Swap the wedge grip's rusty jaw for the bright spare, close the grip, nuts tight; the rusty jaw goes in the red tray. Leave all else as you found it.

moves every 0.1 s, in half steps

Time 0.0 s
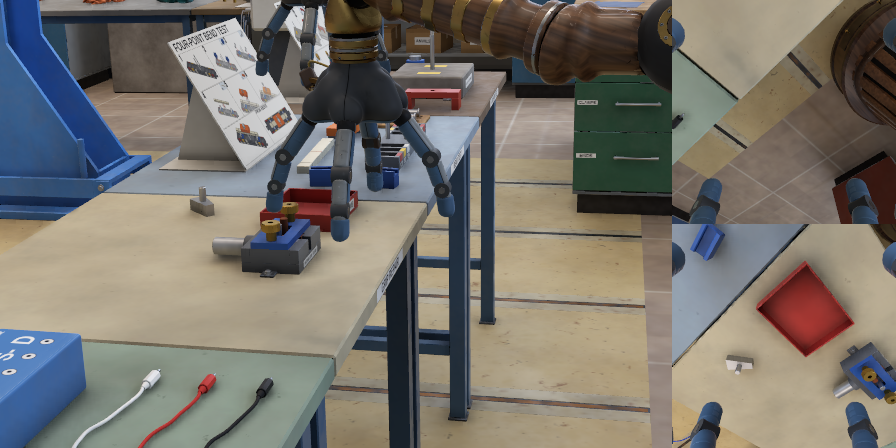C517 R490575738500600500478500403195t500390679i609500679m500609679r391500679e591510765 L502595590500600500522500597195t500610679i610500679m500390679r390500679e586540531

R502498499 L502498499
B503500500
B511500500
B521500500
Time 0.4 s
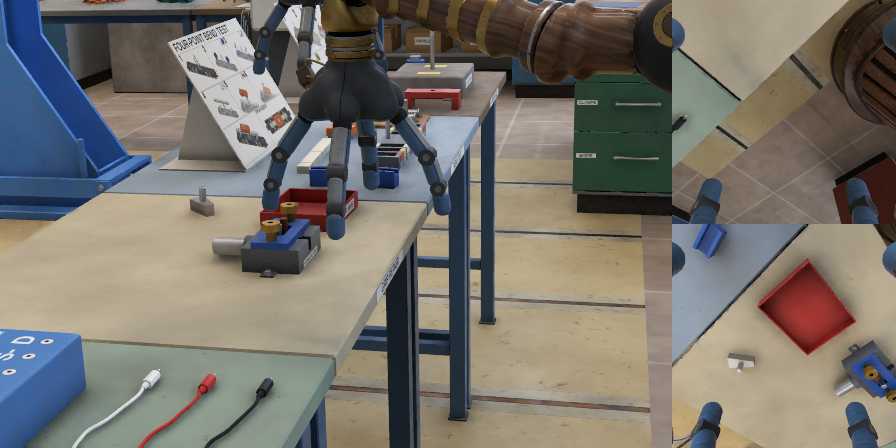C517 R488574739500600500478500403195t500390679i609500679m500609679r391500679e589510765 L499595591500600500522500597195t500610679i610500679m500390679r390500679e584540531

B530500500
B536500500
B540500500
B541500500
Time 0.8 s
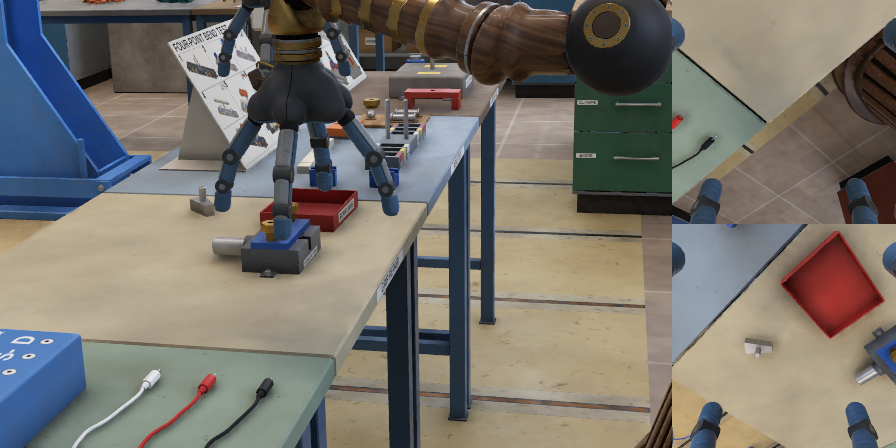C517 R471575743500600500478500403195t500390679i609500679m500609679r391500679e574510768 L482595595500600500522500597195t500610679i610500679m500390679r390500679e569540535

B538500500
B532500500
B524500500
B515500500
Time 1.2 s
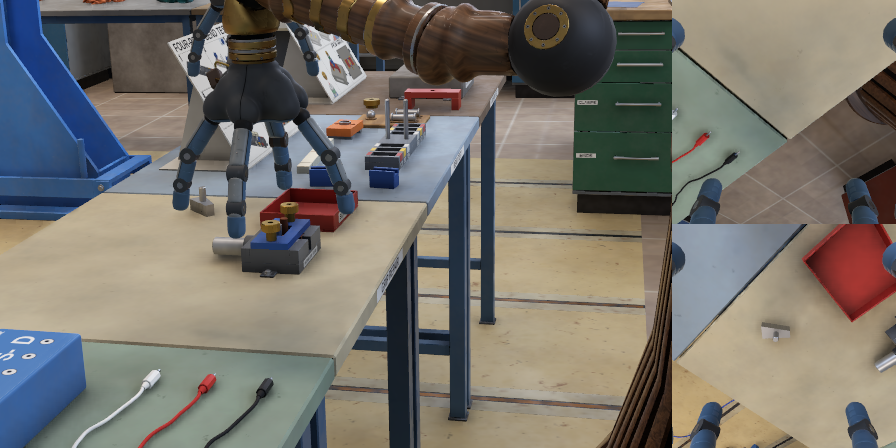C517 R458575745500600500478500403195t500390679i609500679m500609679r391500679e561511772 L470595598500600500522500597195t500610679i610500679m500390679r390500679e556540538

hold
L506498498
hold
hold
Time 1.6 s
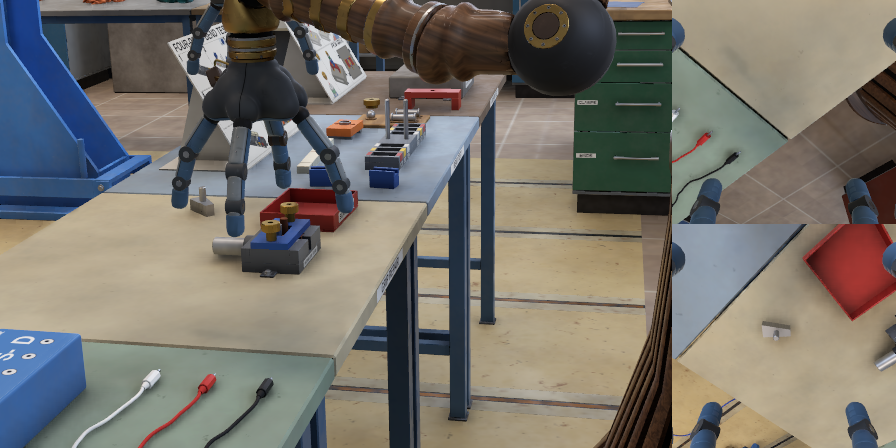C517 R459574745500600500478500403195t500390679i609500679m500609679r391500679e560511772 L470595597500600500522500597195t500610679i610500679m500390679r390500679e555540538

hold
hold
hold
hold
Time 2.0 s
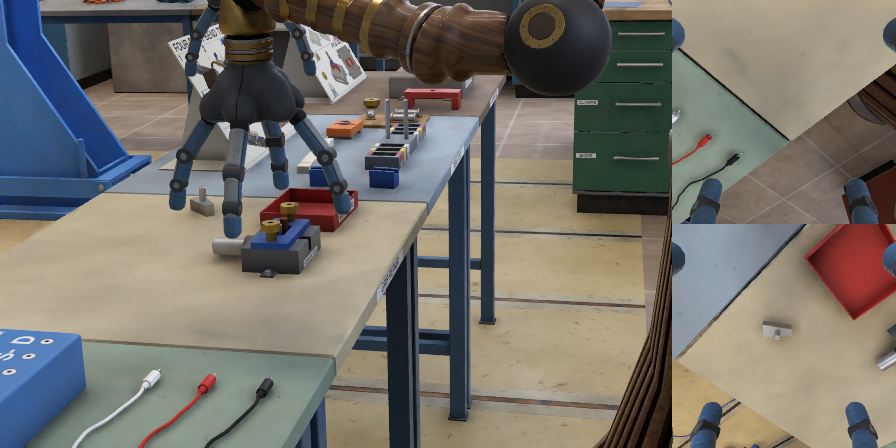C517 R458575745500600500478500403195t500390679i609500679m500609679r391500679e559510772 L469595598500600500522500597195t500610679i610500679m500390679r390500679e554540538

hold
hold
R506498485500516500500t500504500i496500500m500496500r504500500 L518498492
R509500470500534500500t500509500i491500500m500491500r509500500 L537500483e524496477
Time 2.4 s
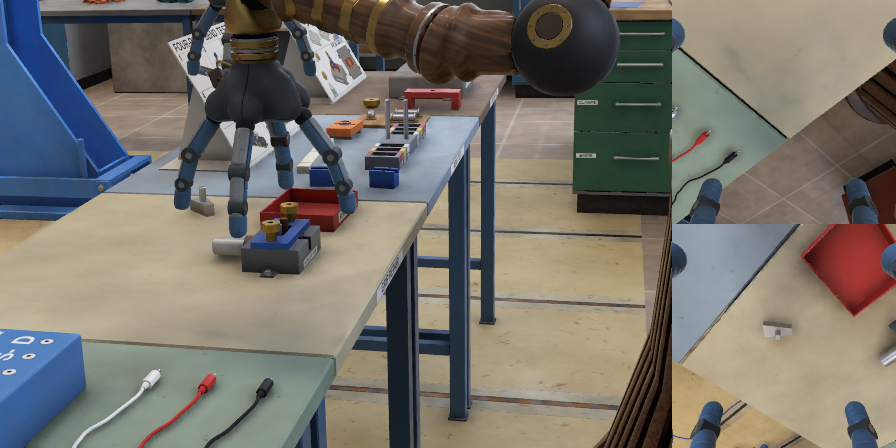C517 R459575743500600500469500405193t500393679i606500679m500606679r394500679e559511771 L472595597500600500522500597195t500610679i610500679m500390679r390500679e556540538

R514500449500552500500t500511500i489500500m500489500r511500500 L562500470e531476437
R518500435502568499500t500509500i489500500m500489500r511500500 L583498459e544466419
R520500423502580499500t500507500i489500500m500489500r511500500 L594498453e561468426
R523504418500586500500t500506500i489500500m500489500r511500500 L595500455e569470436
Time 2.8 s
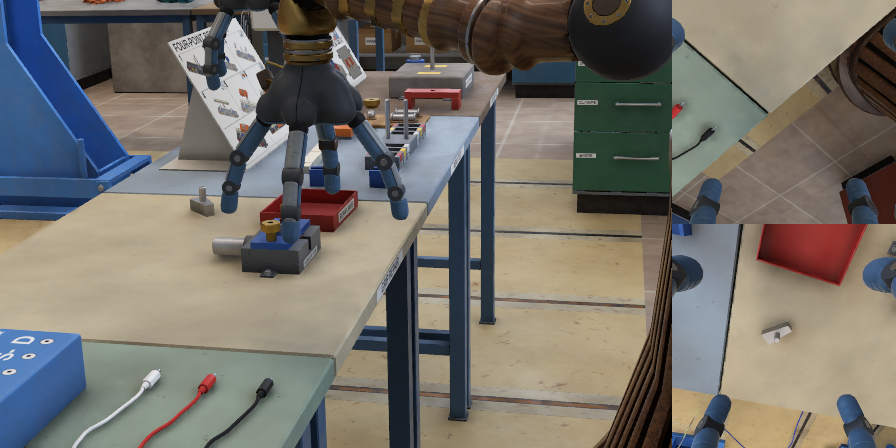C517 R462575729500600500424500435166t500406679i592500679m500592679r408500679e560520762 L490595588499600500522500597195t500610679i610500679m500390679r390500679e567534522

R523506418500588500500t500506500i489500500m500489500r511500500 L586500462e562470447
R522508421500590500500t500506500i489500500m500489500r511500500 L572498469e551470457
R521512419500592500500t500507500i489500500m500489500r511500500 L554498477e536478471
R521516419502592499500t500508500i489500500m500489500r511500500 L535500486e523486481
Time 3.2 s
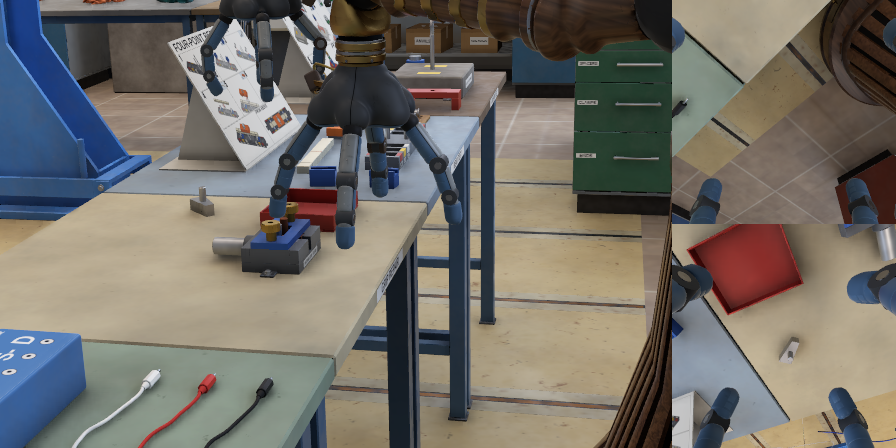C517 R467577711500600500400500499144t500414679i578500679m500578679r422500679e562531745 L504595582499600500522500597195t500610679i610500679m500390679r390500679e580527511

R521518419502592499500t500509500i489500500m500489500r511500500 L520500491
R522520421500592500500t500509500i489500500m500489500r511500500 L509498497
R522526423500592500500t500509500i488500500m500488500r512500500
R523530425501592502500t500509500i488500500m500488500r512500500e516526435
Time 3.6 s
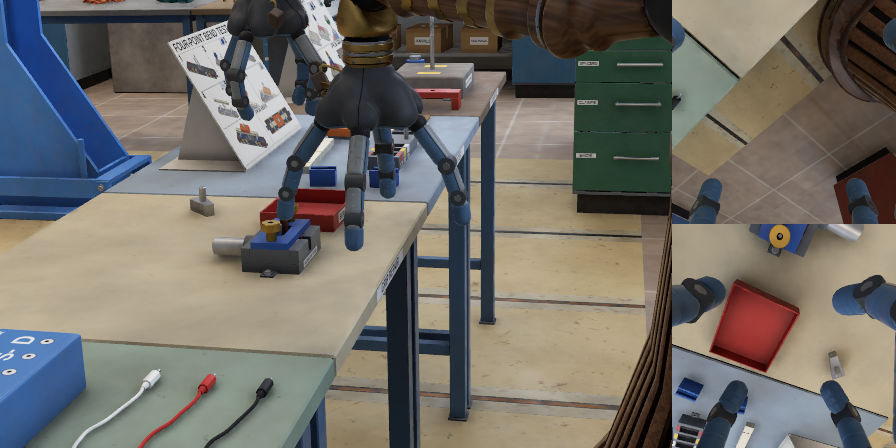C517 R471582693501600500424501565118t500426679i564500679m500564679r436500679e565540728 L505595581500600500522500597195t500610679i610500679m500390679r390500679e582526510

R522538427501592502500t500510500i488500500m500488500r512500500
R520546434501592502500t500512500i487500500m500487500r513500500
R518554441500592500500t500512500i487500500m500487500r513500500
R515562451501590502500t500512500i487500500m500487500r513500500
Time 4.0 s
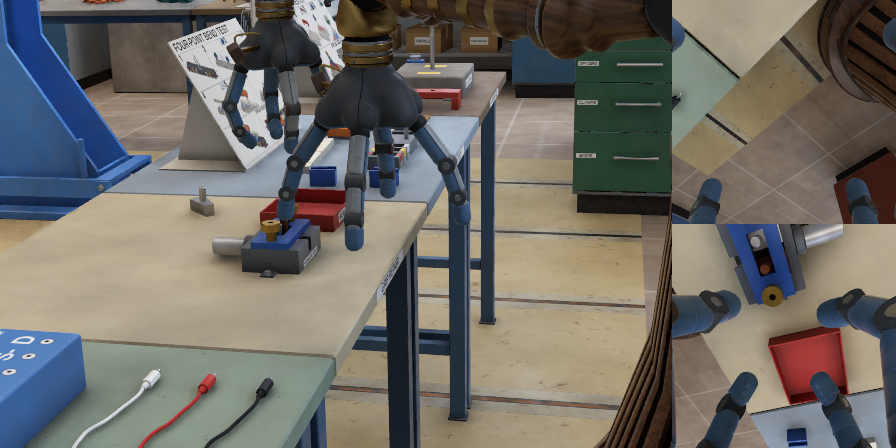C517 R475593679501600500484500599087t500441679i548500679m500548679r452500679e569544715 L505595581500600500522500597195t500610679i610500679m500390679r390500679e582526510

R513564464501584502500t500513500i487500500m500487500r513500500e521512468
R509560478499572503500t500513499i487500499m500487499r513500499e516508480
R503548490499556503500t500513499i493500499m500493499r507500499
R504532499501538502500t500513500i495500500m500495500r505500500
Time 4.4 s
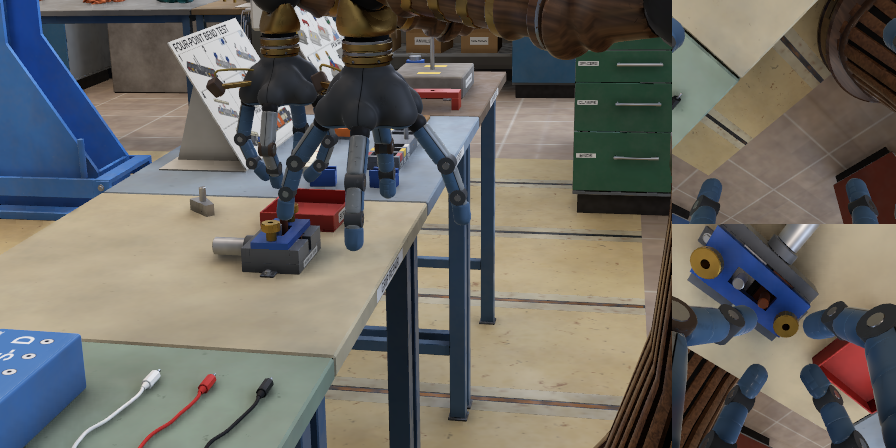C517 R476606674501600500534500594058t500458679i536500679m500535679r464500679e573546709 L505595581500600500522500597195t500610679i610500679m500390679r390500679e582526510

R504520499501522502500t500505500i498500499m500498499r502500499
R503508501499510503500t500510495i481500492m500481492r519500492
Rt500503500i499500500m500499500r501500500
Rt500507498i493500497m500493497r507500497
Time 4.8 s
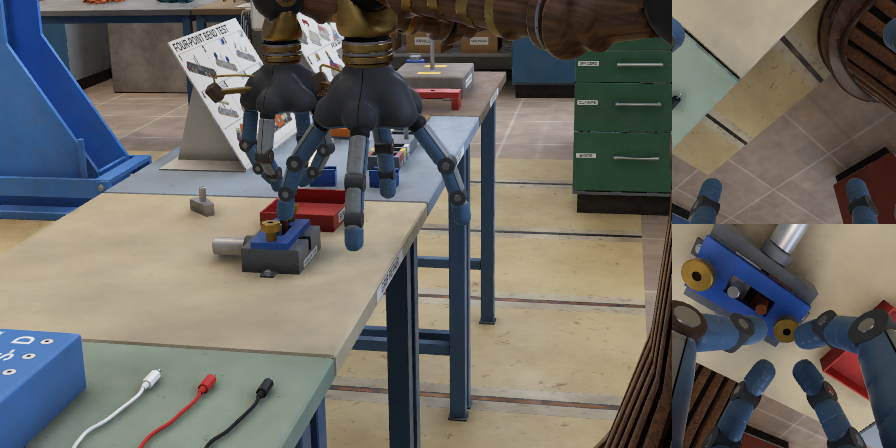C517 R476607674500600500541500591040t500467677i527500676m500527676r473500676e574547708 L505595581500600500522500597195t500610679i610500679m500390679r390500679e582526510

Rt500495503i509500504m500509504r491500504
Rt500499502
hold
hold
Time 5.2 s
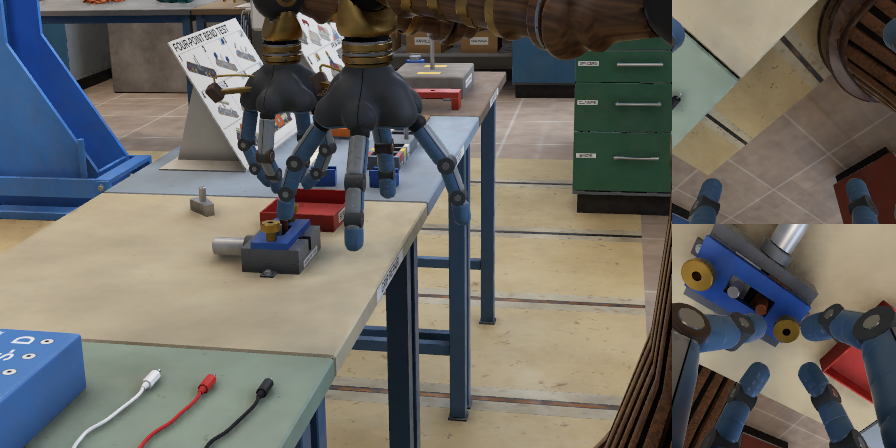C517 R476607674500600500541500591047t500466679i533500679m500533679r467500679e574547708 L505595581500600500522500597195t500610679i610500679m500390679r390500679e582526510

R505498502
hold
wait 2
Li503500499r497500499
Li514500494r486500494
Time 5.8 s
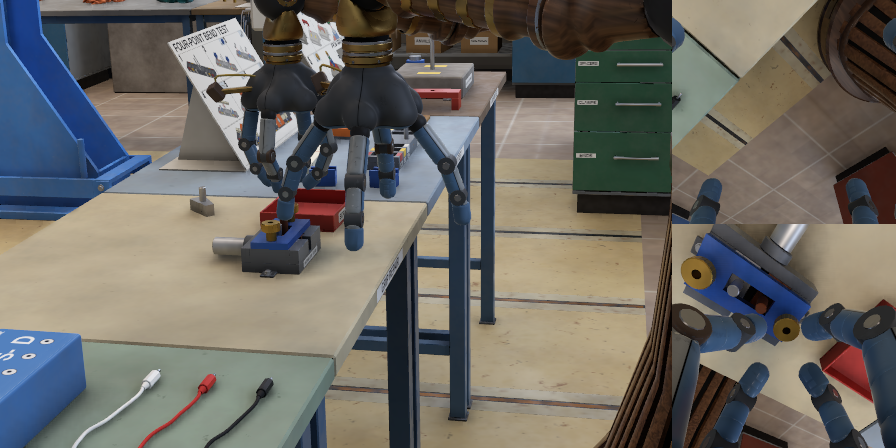C517 R476607675500600500540500591047t500466679i534500679m500534679r466500679e575547708 L505595581500600500522500597195t500610679i610500679m500390679r390500679e582526510

Li519500491r481500491
Li523500487r477500487
Li517500489r483500489
Li515500489r485500489
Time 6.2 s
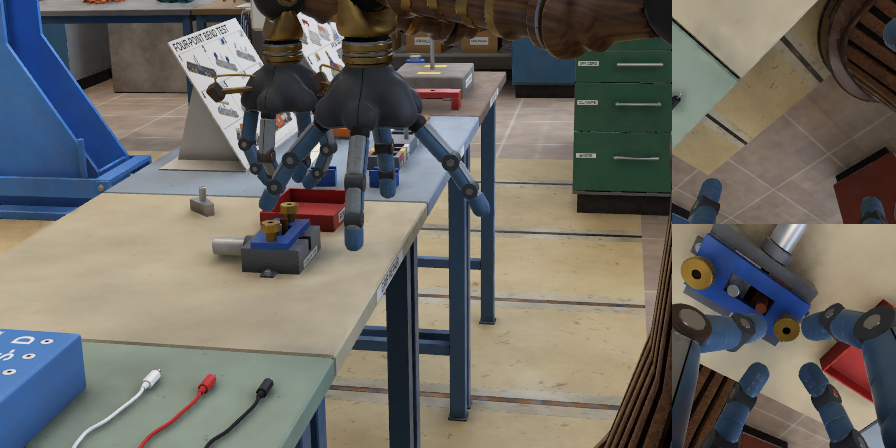C517 R476607675500600500540500591047t500466679i534500679m500534679r466500679e575547708 L505595581500600500522500597195t500610679i635500666m500390679r365500666e582526510

Li510500492r490500492
Li507500494r493500494
Rt500502500i499500500m500499500r501500500
R501506504t500506500i495500500m500495500r505500500
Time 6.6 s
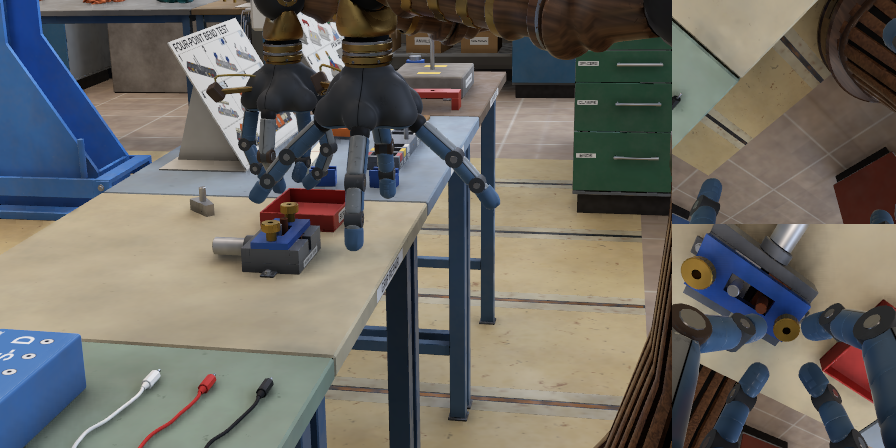C517 R476607675500600500540500591047t500467679i534500679m500534679r466500679e575547708 L505595581500600500522500597195t500610679i645500658m500390679r355500658e582526510

R501518504
R501530504t500506500i495500500m500495500r505500500
R503538503t500506500i494500500m500494500r505500500
R503536503500500500500t500506500i495500500m500495500r505500500
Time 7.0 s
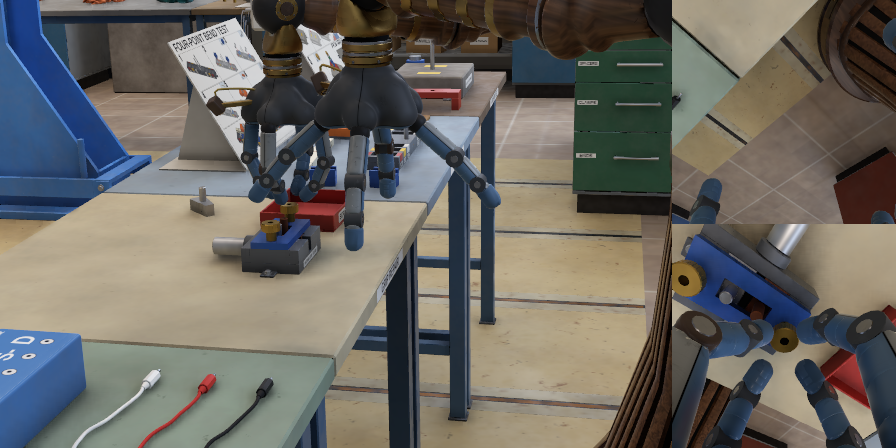C517 R476614675500600500540500591033t500475679i527500679m500527679r472500679e575547707 L505595581500600500522500597195t500610679i646500657m500390679r354500657e582526510

R503524501t500506500i494500500m500494500r506500500
R503510501t500506500i494500500m500494500r506500500
Rt500500499i494500499m500494499r506500499
Ri499500499m500499499r506500499 L503498503
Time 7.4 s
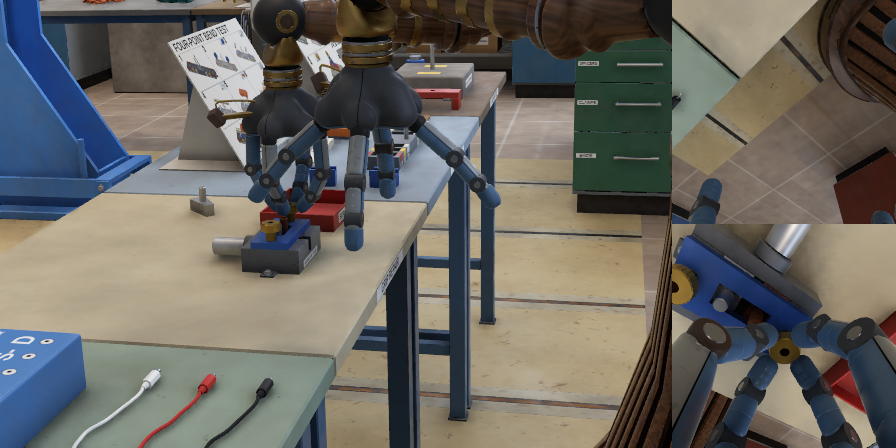C517 R476617675500600500540500591024t500478680i522500680m500522680r478500679e575547707 L505595581500600500522500597195t500610679i646500657m500390679r354500657e582526510

R503500501500498500500t500506498i495500498m500496498r503500498
R503500501500496500500t500512496i488500494m500489495r510500495
R503500501500492500500t500515494i482500491m500483492r515500492
R503500501500478500500t500514493i482500490m500482491r516500491
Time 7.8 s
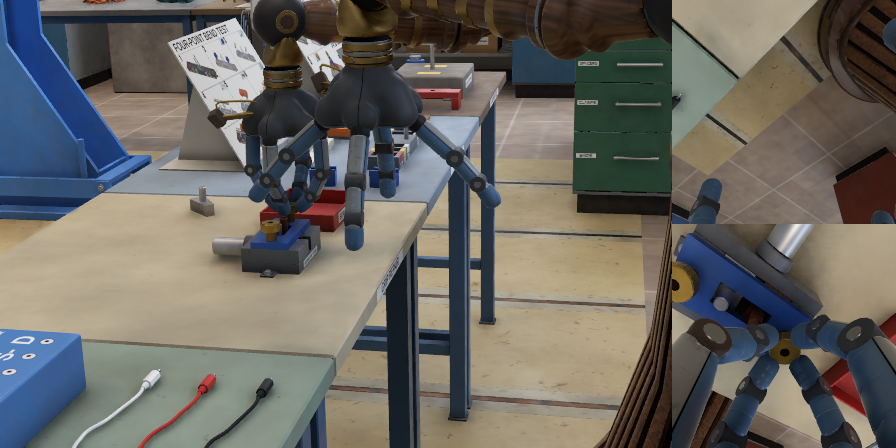C517 R476617675500600500537500593021t500480680i521500679m500521679r480500679e575547707 L505595581500600500522500597195t500610679i646500657m500390679r354500657e582526510

R503500503500460500500t500515492i480500489m500481489r518500490
R503500503500436500500t500513493i483499491m500483491r515499492 L503498501
R503498503500416500500t500515492i481499489m500481489r517499490e491496518
R503498501500406500500t500516491i478500488m500479488r519499489
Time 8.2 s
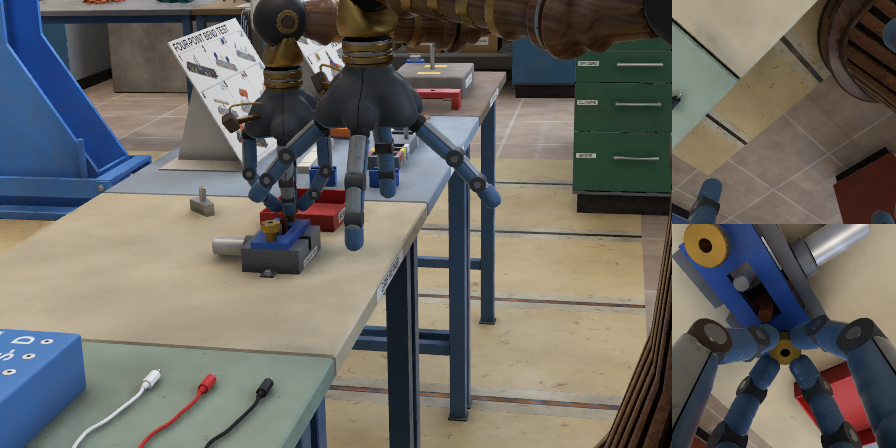C517 R476617675500600500492500600020t500480680i521500679m500521679r480500678e575547709 L505595581500600500522500597195t500610679i646500657m500390679r354500657e582526510

R503500501500402500500
R503498501500398500500e487492524
R503498501500398500500
R503498501500400500500
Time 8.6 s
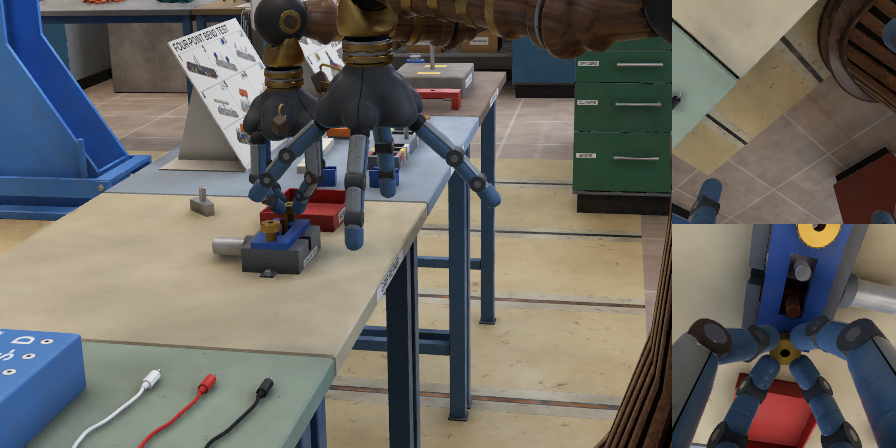C517 R476617675500600500425500567020t500481679i521500679m500521679r480501678e573545714 L505595581500600500522500597195t500610679i646500657m500390679r354500657e582526510

R503498501500400500500e481490532
R503498501499398498500
R503498501499396498500
R502498499500396500500e474482541
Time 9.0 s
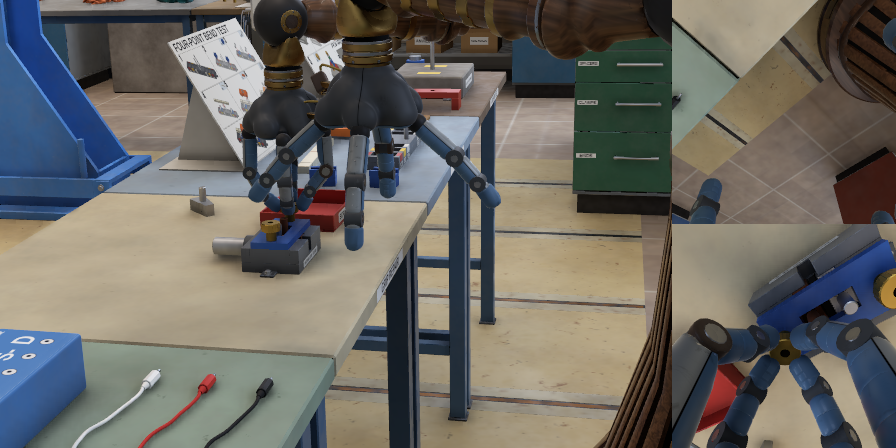C517 R476617675500600500400500495020t500481679i521501679m500521679r480500678e570543721 L505595581500600500522500597195t500610679i646500657m500390679r354500657e582526510

R502498499500394500500
R503498501499394498500
R502498499499394498500e462470551
R502498499497394499500
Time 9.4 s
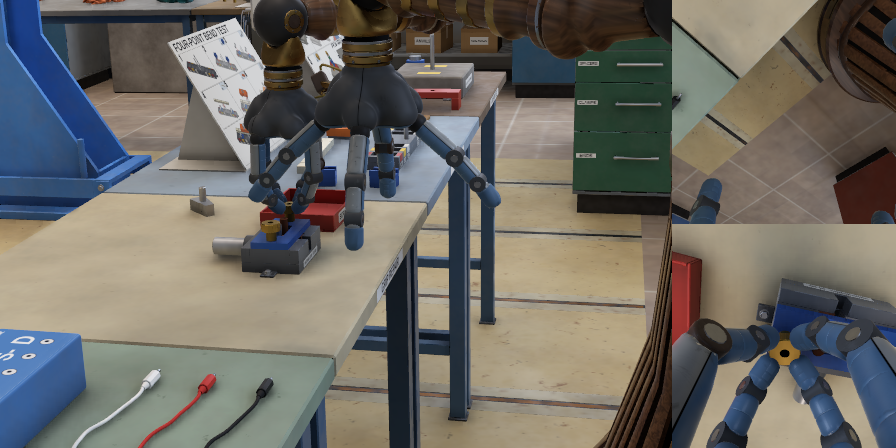C517 R476617675500600501435500424020t500481679i520500679m499521679r480500679e563538731 L505595581500600500522500597195t500610679i646500657m500390679r354500657e582526510

R502498499497394499500
R504498499500394500500e454456550
R504498499500394500500
R504498499499394498500
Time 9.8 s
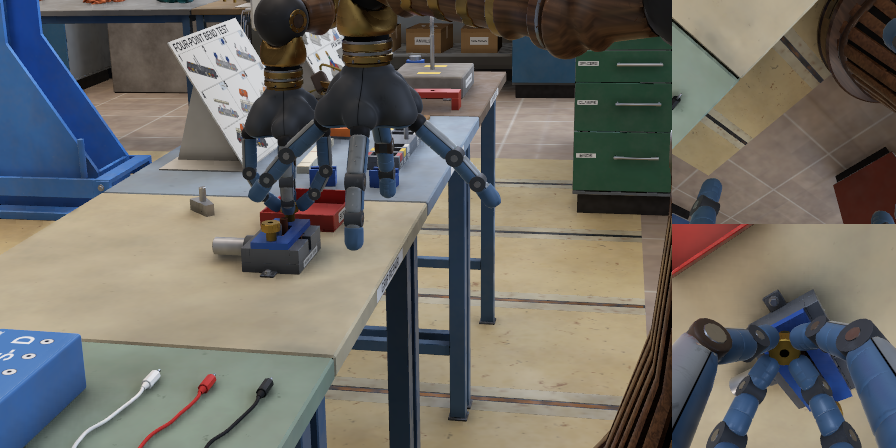C517 R476617675499600501510501401020t500480679i520500679m499520679r480500679e554529742 L505595581500600500522500597195t500610679i646500657m500390679r354500657e582526510

R504498501497394499500
R504498501497394499500
R504498501499394498500
R504498501500396500500
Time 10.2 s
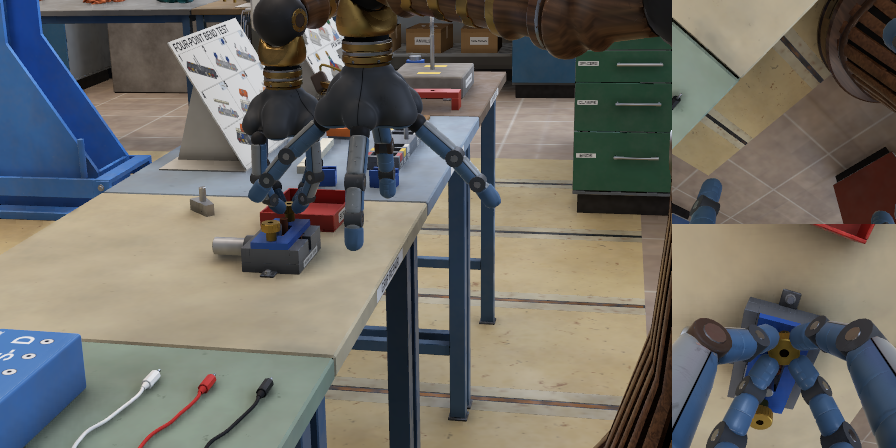C517 R476617675500600501579500439020t500480679i520500679m500520679r480500678e544518749 L505595581500600500522500597195t500610679i646500657m500390679r354500657e582526510

R504498501497396499500
R504498501499394498500
R504498501500394500500e449444507
R504498501500408500500
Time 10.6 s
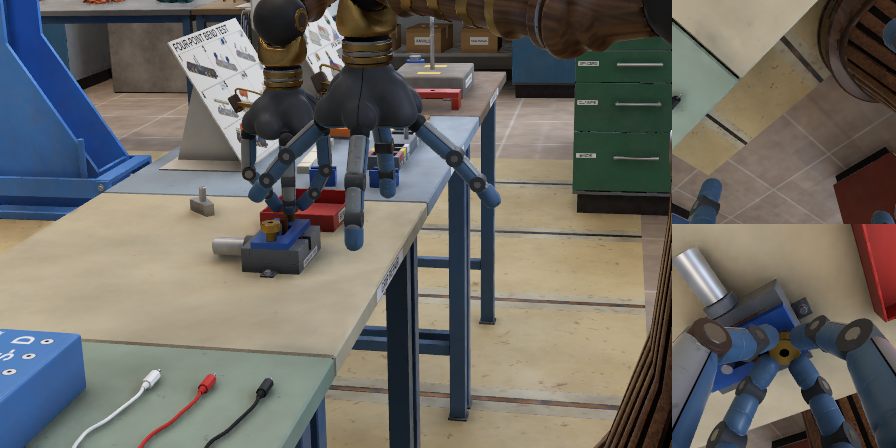C517 R476617675500600501600500505020t500480680i520500679m500520679r480500678e534507752 L505595581500600500522500597195t500610679i646500657m500390679r354500657e582526510

R504498501499448498500
hold
hold
R503498501500500500500
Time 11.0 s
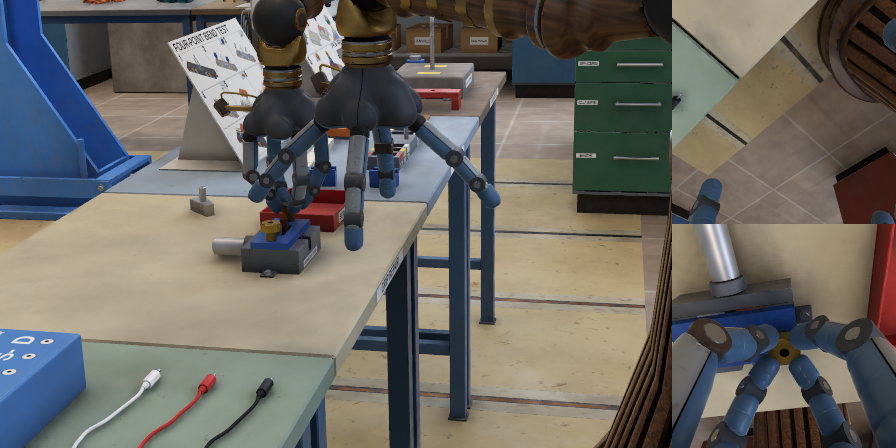C517 R476617675500600500593500538020t500480680i521500679m500520679r480500678e531503752 L505595581500600500522500597195t500610679i646500657m500390679r354500657e582526510

hold
hold
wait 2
R503500501500504500500t500508496i489500495m501489495r510500495
R503500501498508501500t500499500i499500500m500499500r501500500
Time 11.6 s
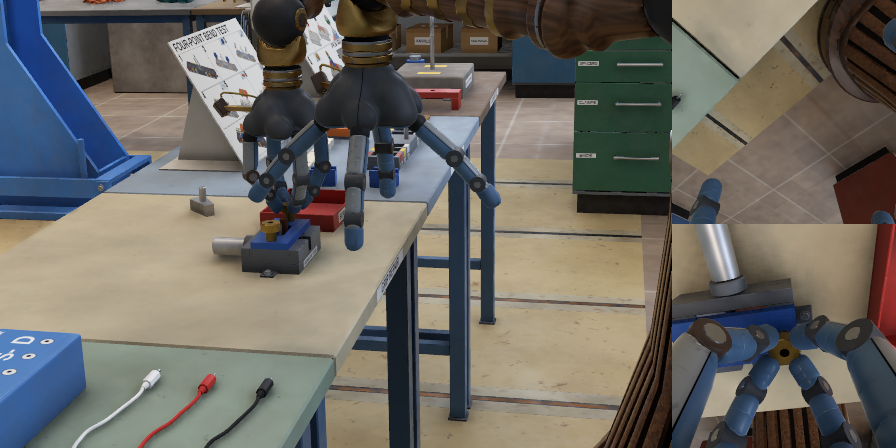C517 R476617675500600501593500538021t500480680i521500679m500520679r480500678e530503752 L505595581500600500522500597195t500610679i646500657m500390679r354500657e582526510

R503500503498516501500i501500500m500501500r499500500
R503502503500530500500t500499500i501500500m499502500r498500500
R501500502500560500500t500499499i502501499r498500499
R500500500500588500500t500498499i503501499m500503499r498500499
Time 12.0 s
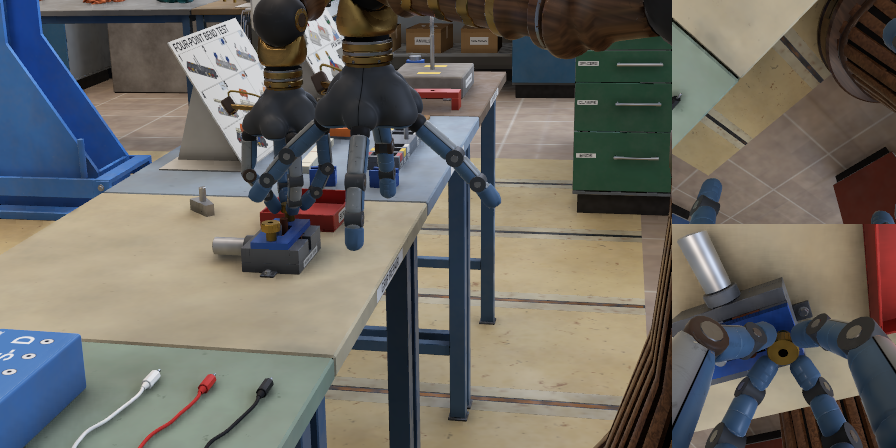C517 R476617675500600500599500513025t500477680i523500679m500522679r478500679e534507752 L505595581500600500522500597195t500610679i646500657m500390679r354500657e582526510

R501498502500600500500t500495499i505500500m500505500r495500500
R503498501501600502500i503500500m500504500r495500500
R503498501501600502500t500498500r497500501
R502500499500600500500
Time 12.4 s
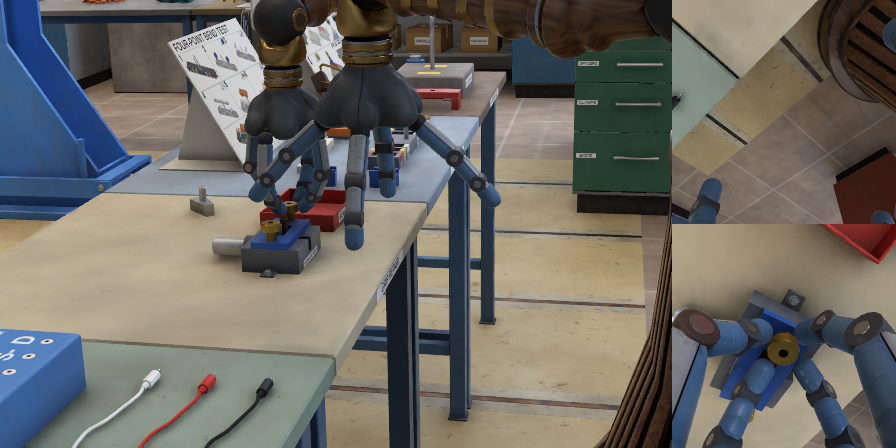C517 R476617675500600499581500441034t500473679i526500679m500527679r473500679e544518749 L506595581500600500522500597195t500610679i646500657m500390679r354500657e582526510

R503500501502600499500e537544473
R503500501503600501500
R502500499501600502500
R503500501500600500500
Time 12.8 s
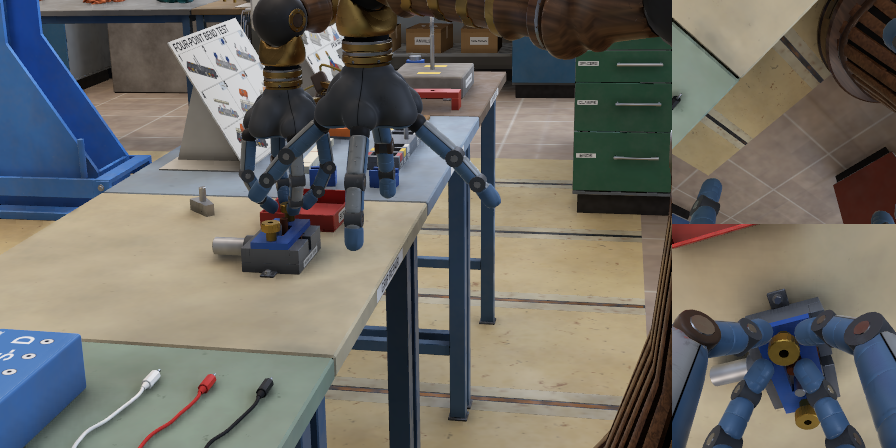C517 R476617675500600499517499401034t500473679i526500679m500527679r473500679e554528743 L505595581500600500522500597195t500610679i646500657m500390679r354500657e582526510

R503500501502600499500
R503500501503600501500e533534455
R502500499501600502500
R502498499501600502500
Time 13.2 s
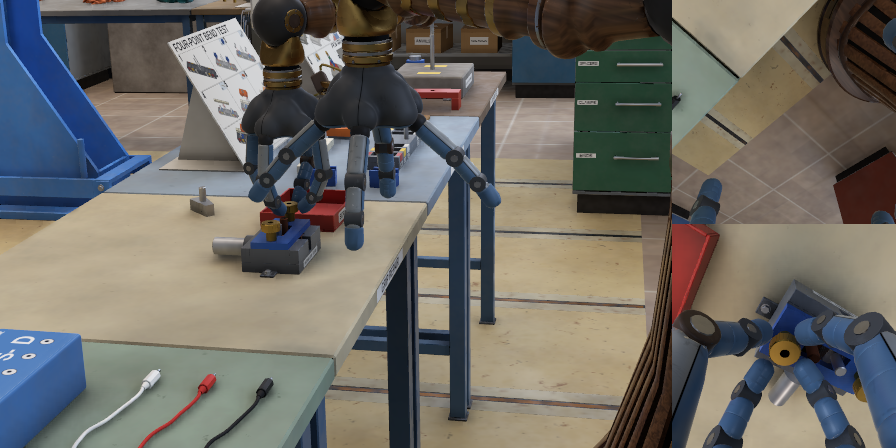C517 R476617675500600499443500418034t500473679i526500679m500527679r473500679e562537733 L505595581500600500522500597195t500610679i646500657m500390679r354500657e582526510

R504500501502600499500
R503498501503600501500e523522456
R503500501501600502500
R503500501501600502500
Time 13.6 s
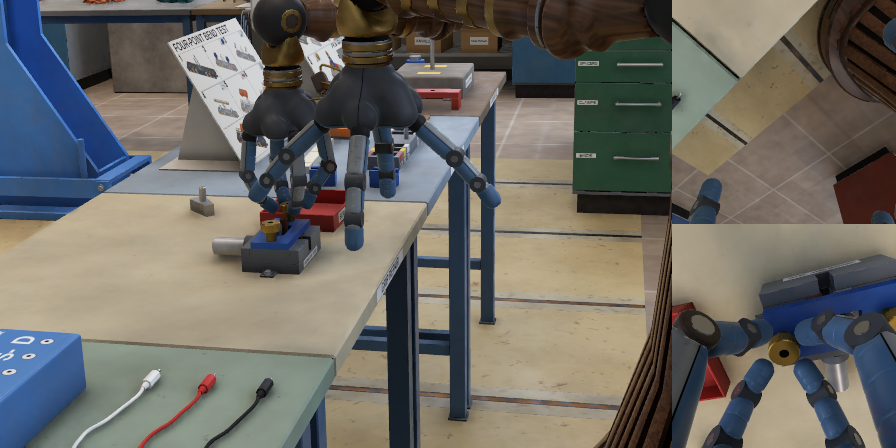C517 R476617675500600500402500481034t500473679i526500679m500527679r473500679e569542722 L505595581500600500522500597195t500610679i646500657m500390679r354500657e582526510

R503500501502600499500e512512466
R502498499503600501500
R501498502501600502500
R503498501501600502500
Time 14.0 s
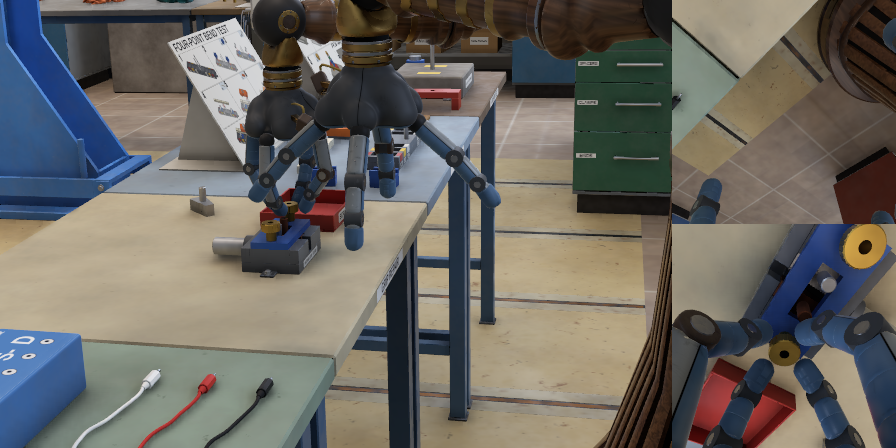C517 R476617675500600500411500546034t500473679i526500679m500527679r473500679e572545714 L505595581500600500522500597195t500610679i646500657m500390679r354500657e582526510

R503498501501600502500e504502482
R503500501501600502500
R501500502500600500500
R504500499500600500500
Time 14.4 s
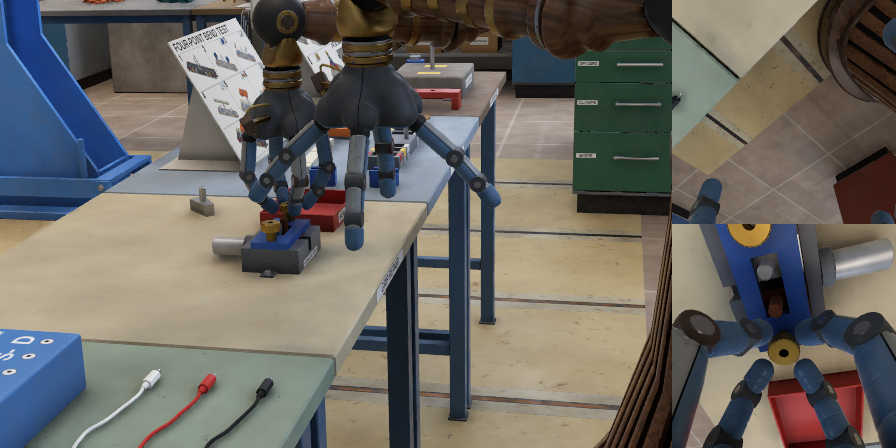C517 R476617675501600500478500597034t500473679i526500679m500527679r473500679e574546710 L505595581500600500522500597195t500610679i646500657m500390679r354500657e582526510

R503498501501598502500
R503498501501592502500
R503498501501558502500
R503498501500520500500
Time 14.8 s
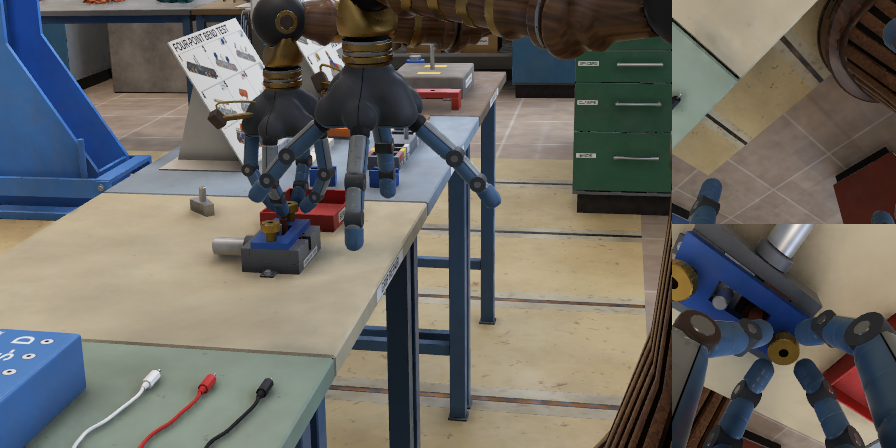C517 R476617675500600500539500592034t500473679i526500679m500527679r473500679e575547707 L505595581500600500522500597195t500610679i646500657m500390679r354500657e582526510

hold
hold
Rt500503500i498500500m500498500r503500500
R503500501501498502500t500506500i495500500m500495500r506500500
